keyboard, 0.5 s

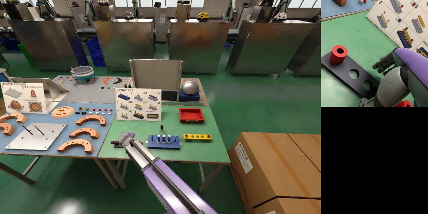R -254 860 566, -7 100 -1, -9 0 100, 68, tips 15 6 122, 21 89 123, 4 89 123, -13 89 120, -28 90 104. Base. Camera 894, 0 66 75, 100 0 0

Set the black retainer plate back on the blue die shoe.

> f15 x25 thumb 0 13 0 index 0 -14 0 middle 0 -14 0 ring 0 -12 0 little 0 -7 2
